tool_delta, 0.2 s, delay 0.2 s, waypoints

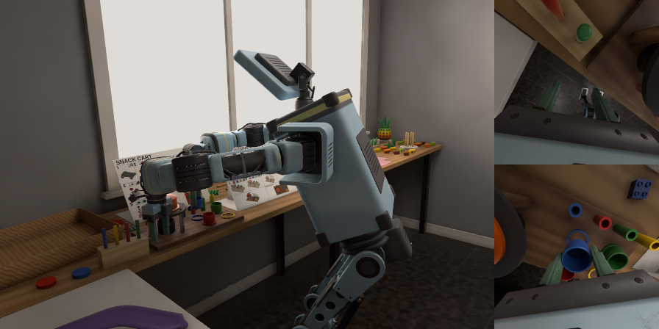R -232 485 1477, 0 100 -1, 20 1 98, 49. L -318 505 1183, 1 100 1, 37 -1 93, 58. Base. Camera 584, -1 22 97, 100 4 0

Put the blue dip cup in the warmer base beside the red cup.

R501502534499499501497 L499500500 B500500500
